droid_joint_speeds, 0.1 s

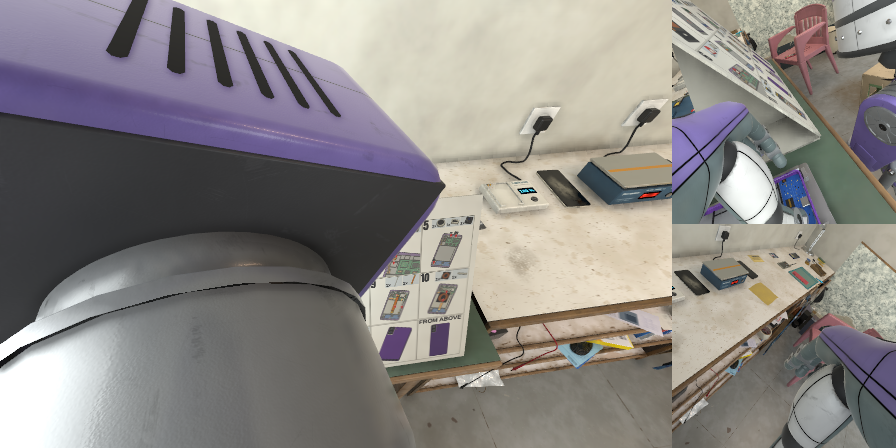R joints 123 25 -68 125 -97 111 -84, 355 -11 1266, 0 0 -100, 100 0 0, 96, tips 15 -12 123, 21 106 124, 4 106 125, -13 107 122. L joints -9 78 -122 109 74 90 -31, -136 291 895, 7 -28 -96, -97 21 -13, 29, tips 15 -16 124, 15 -77 125, 6 -43 74, -10 -40 66. Torso joints 507. Base. Head 70 50. Camera 66 73 1398, 22 61 -76, 94 -34 0

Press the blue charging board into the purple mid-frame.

[0.00, 0.00, 0.00, 0.00, 0.00, 0.00, 0.00, 0.00, 0.000, 0.000, 0.000, 0.000, 0.000, 0.000, 0.000, 0.000, 0.000, 0.000, 0.000, 0.000, 0.01, -0.03, 0.03, -0.01, 0.01, 0.05, -0.01, 0.72, 0.000, 0.000, 0.000, 0.000, 0.000, 0.000, 0.000, 0.000, 0.000, 0.000, 0.000, 0.000, 0.000, 0.000, 0.000, 0.00, 0.00, 0.00]
